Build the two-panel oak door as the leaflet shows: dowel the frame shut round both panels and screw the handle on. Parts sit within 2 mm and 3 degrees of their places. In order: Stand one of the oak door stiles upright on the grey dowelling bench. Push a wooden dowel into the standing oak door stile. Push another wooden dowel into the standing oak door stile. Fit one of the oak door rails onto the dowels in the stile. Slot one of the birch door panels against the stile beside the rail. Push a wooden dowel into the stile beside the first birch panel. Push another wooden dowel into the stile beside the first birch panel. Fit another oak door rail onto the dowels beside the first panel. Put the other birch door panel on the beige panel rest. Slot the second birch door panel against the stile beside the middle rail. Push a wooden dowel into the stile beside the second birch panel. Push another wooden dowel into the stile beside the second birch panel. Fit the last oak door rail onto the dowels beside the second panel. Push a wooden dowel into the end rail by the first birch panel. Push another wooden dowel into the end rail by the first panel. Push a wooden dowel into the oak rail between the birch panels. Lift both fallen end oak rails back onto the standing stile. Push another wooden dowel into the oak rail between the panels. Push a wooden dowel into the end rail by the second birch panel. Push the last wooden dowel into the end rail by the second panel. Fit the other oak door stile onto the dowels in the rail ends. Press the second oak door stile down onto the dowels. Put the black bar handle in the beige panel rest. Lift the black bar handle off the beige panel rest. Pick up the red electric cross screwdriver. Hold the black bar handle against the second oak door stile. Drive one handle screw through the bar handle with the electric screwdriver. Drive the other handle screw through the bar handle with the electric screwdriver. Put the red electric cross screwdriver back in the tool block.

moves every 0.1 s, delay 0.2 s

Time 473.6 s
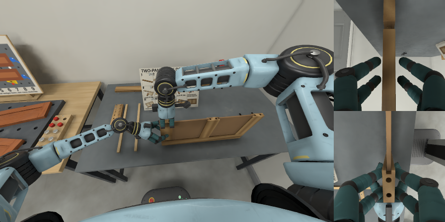C551 R502605318500600499510499400011t519485630i519513630m481513631r481485631e576536307 L499630318587548508491500600027t519523631i519479631m481478631r481522631e395586265

Lt500496500i500501500m500505500r500495500
Lt500496500m500505500r500495500
Lt500496500m500501500r500500499
Lt500498500m500500499r500501499
Lt500491496i500519492m500518492r500483493
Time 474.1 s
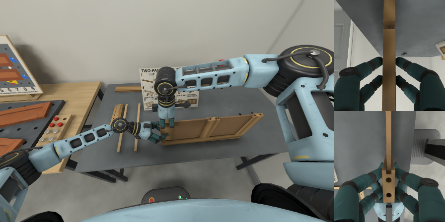C551 R502605318500600499510499400011t519485630i519513630m481513631r481485631e576536307 L499630318587548508491500600017t519516631i519483632m481483632r481516631e395586265

Lt500481490i500533482m500534481r500468483
Lt500474484i500542471m500542471r500460473
Lt500475485
Lt500475486i500540472
Lm500540472
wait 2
R501512500 L500503500
R501514500 L500507501
R501516500 L500510501
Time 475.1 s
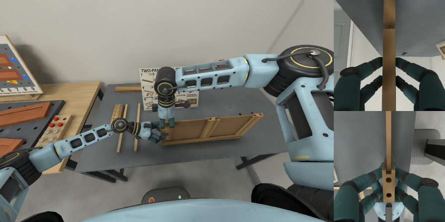C551 R502605318500600499510499400011t519485630i519513630m481513631r481485631e576536307 L499631318588548508491500600012t519514630i519485631m481486631r481514630e396586265

R501517501 L500512501
R501517501 L500514501
R501518502 L500516502
R501518502 L499517502
R501517502 L499518502
